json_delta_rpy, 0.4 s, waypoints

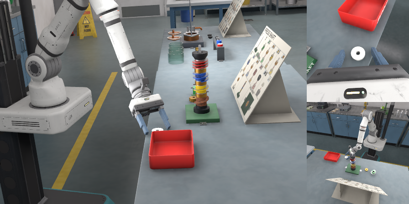R 577 -178 796, 53 -56 -64, -73 -69 0, 74. Camera 1006 -1502 1383, -29 90 -33, 96 29 -7

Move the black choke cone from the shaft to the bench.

{"arm": {"position": {"x": 1.7, "y": 9.3, "z": 38.8}, "rotation": {"roll": 0.5, "pitch": 0.5, "yaw": 0.0}}}
